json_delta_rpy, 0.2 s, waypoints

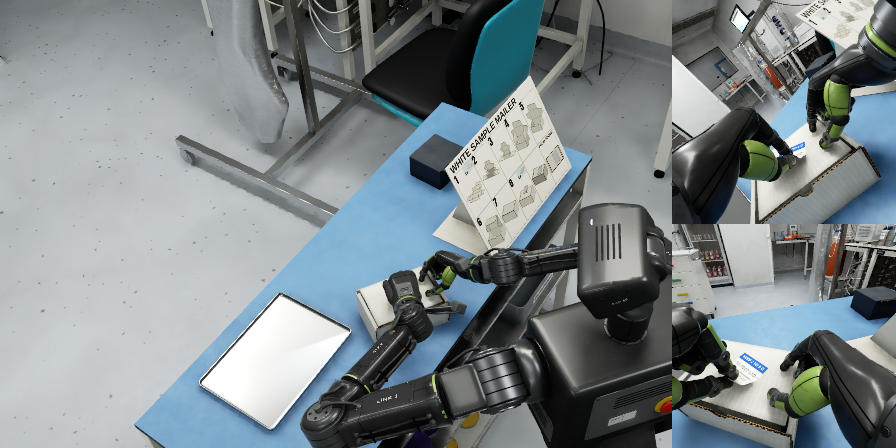R 498 181 91, 5 64 -76, 99 6 11, 16, tips 18 25 124, 15 69 125, 7 43 74, -10 40 66, -21 39 59. L 464 238 121, 40 -10 -91, -91 10 -41, 0, tips 15 -40 124, 17 -50 125, 7 -45 62, -10 -44 55, -22 -42 50. Base. Camera -613 558 1593, 67 -11 -73, -27 -96 -11

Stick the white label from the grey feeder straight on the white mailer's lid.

{"right": {"position": {"x": -1.8, "y": -1.0, "z": -16.2}, "rotation": {"roll": -1.2, "pitch": -0.2, "yaw": -0.2}, "grip": 0.31, "thumb": {"thumb_x": -18.8, "thumb_y": -14.3, "thumb_z": -0.2}, "index": {"index_x": -0.2, "index_y": 0.0, "index_z": -0.1}, "middle": {"middle_x": -0.1, "middle_y": 0.1, "middle_z": -0.5}, "ring": {"ring_x": 0.0, "ring_y": 0.0, "ring_z": 0.1}, "little": {"little_x": 0.0, "little_y": 0.0, "little_z": 0.3}}, "left": {"position": {"x": 6.4, "y": -0.4, "z": 4.1}, "rotation": {"roll": -0.5, "pitch": -0.1, "yaw": 0.4}, "thumb": {"thumb_x": 1.9, "thumb_y": -15.9, "thumb_z": -5.5}, "index": {"index_x": 2.9, "index_y": 15.0, "index_z": -6.0}, "middle": {"middle_x": 0.0, "middle_y": 0.8, "middle_z": 0.6}, "ring": {"ring_x": -0.2, "ring_y": 0.5, "ring_z": 0.8}, "little": {"little_x": 0.3, "little_y": 0.0, "little_z": -0.1}}, "base": {"forward": 0.1, "left": 0.0, "turn_left": 0.0}}
